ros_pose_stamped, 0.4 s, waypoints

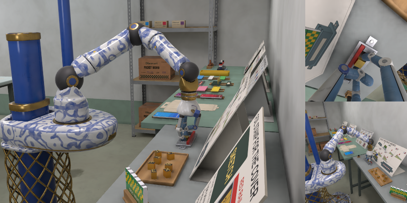R 541 82 27, 0 0 -100, -99 -13 0, 35, tips 0 28 103, 21 12 146, -21 12 147. Base. Camera 945 -1113 467, -41 88 -23, 91 42 -2
pose: {position: {x: 0.5411, y: 0.0820, z: 0.0265}, orientation: {x: 0.753, y: -0.659, z: 0.000, w: 0.001}}
gripper: {position: 0.0354}
thumb: {thumb_x: 0.0000, thumb_y: 0.0280, thumb_z: 0.1027}
index: {index_x: 0.0212, index_y: 0.0124, index_z: 0.1464}
middle: {middle_x: -0.0214, middle_y: 0.0120, middle_z: 0.1465}
base: {forward: 0.0000, left: 0.0000, turn_left: 0.000}

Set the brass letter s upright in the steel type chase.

pose: {position: {x: 0.5415, y: 0.0825, z: 0.0259}, orientation: {x: 0.753, y: -0.658, z: 0.000, w: 0.001}}
gripper: {position: 0.0283}
thumb: {thumb_x: 0.0000, thumb_y: 0.0280, thumb_z: 0.1026}
index: {index_x: 0.0162, index_y: 0.0094, index_z: 0.1464}
middle: {middle_x: -0.0164, middle_y: 0.0100, middle_z: 0.1465}
base: {forward: 0.0001, left: -0.0001, turn_left: 0.000}
